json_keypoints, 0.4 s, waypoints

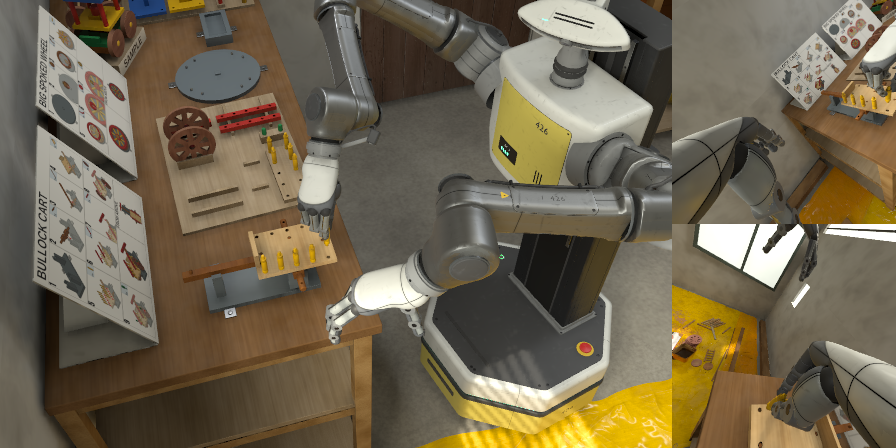R 625 18 172, 3 3 -100, 68 73 4, 1, tips 16 37 134, 18 60 135, 7 49 68, -11 47 60. L 688 322 292, 0 0 -100, -86 52 0, 104, tips 9 10 133, 25 -112 135, 7 -113 135, -11 -113 131. Base. Camera 996 826 1174, -29 -60 -74, -88 47 -3
{"right": {"points": [621.7, 14.6, 291.7, 617.8, 10.1, 171.3, 632.4, 25.7, 172.2], "thumb": [16.3, 36.7, 134.2], "index": [17.7, 60.0, 135.1], "middle": [6.7, 48.7, 68.1], "ring": [-10.9, 46.8, 60.1]}, "left": {"points": [688.0, 322.0, 412.3, 635.4, 354.2, 292.2, 741.4, 290.3, 292.4], "thumb": [8.8, 10.0, 133.1], "index": [24.9, -112.4, 134.9], "middle": [6.5, -112.6, 135.3], "ring": [-11.3, -113.2, 131.3]}, "base": [0.0, 0.0, 0.000]}

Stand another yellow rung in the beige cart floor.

{"right": {"points": [622.2, 20.5, 272.2, 619.2, 17.5, 151.9, 633.2, 32.4, 152.9], "thumb": [17.2, 46.2, 131.0], "index": [19.3, 51.8, 132.0], "middle": [6.7, 48.7, 67.9], "ring": [-10.9, 46.9, 60.2]}, "left": {"points": [688.0, 320.6, 412.8, 635.4, 352.9, 292.7, 741.3, 289.0, 292.8]}}
